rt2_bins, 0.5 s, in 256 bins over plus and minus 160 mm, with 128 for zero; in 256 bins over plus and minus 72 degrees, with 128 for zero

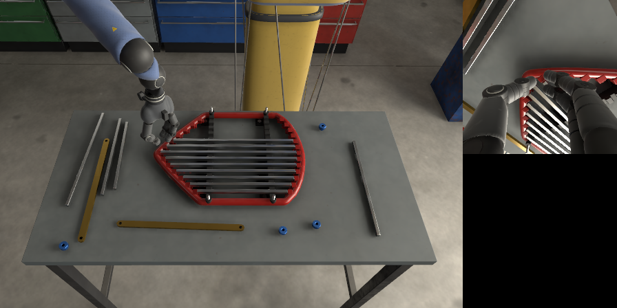R 506 -467 925, 5 -5 -100, -70 71 -7, 12, tips 0 -18 177, 15 16 178, -15 17 178. Base. Camera 1266 -232 1881, -59 1 -81, -1 100 1

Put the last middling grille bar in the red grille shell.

0 138 41 128 131 130 92 235 128 128 128 128 128 128 128 128 128 128 128 128
